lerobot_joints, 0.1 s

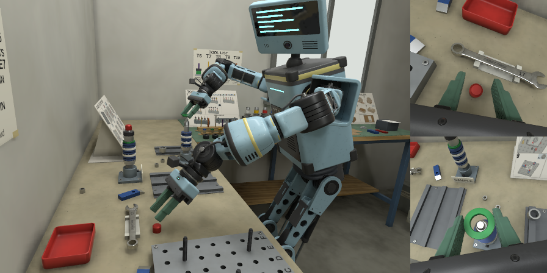R joints 127 29 -108 111 60 -52 -111, 547 -27 234, 62 35 -70, 49 -87 -1, 43. L joints 112 57 -123 74 53 -30 -113, 653 530 62, 67 22 -70, 31 -95 -1, 42. Torso joints 472. Base. Camera 619 1209 463, -13 -96 -26, -99 12 4
{"right_j1.pos": 127.5, "right_j2.pos": 28.9, "right_j3.pos": -108.0, "right_j4.pos": 111.5, "right_j5.pos": 60.5, "right_j6.pos": -51.6, "right_j7.pos": -111.0, "right_grip.pos": 39, "left_j1.pos": 111.7, "left_j2.pos": 57.3, "left_j3.pos": -123.4, "left_j4.pos": 74.3, "left_j5.pos": 52.9, "left_j6.pos": -30.3, "left_j7.pos": -112.7, "left_grip.pos": 38, "t1.pos": 471.9, "forward.pos": 0.0, "left.pos": 0.0, "turn_left.pos": 0.0}

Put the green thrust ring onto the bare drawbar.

{"right_j1.pos": 124.8, "right_j2.pos": 28.6, "right_j3.pos": -108.9, "right_j4.pos": 111.4, "right_j5.pos": 56.5, "right_j6.pos": -51.0, "right_j7.pos": -109.1, "right_grip.pos": 27, "left_j1.pos": 111.7, "left_j2.pos": 57.3, "left_j3.pos": -123.4, "left_j4.pos": 74.2, "left_j5.pos": 52.9, "left_j6.pos": -30.2, "left_j7.pos": -112.8, "left_grip.pos": 38, "t1.pos": 471.9, "forward.pos": 0.2, "left.pos": 0.0, "turn_left.pos": 0.0}
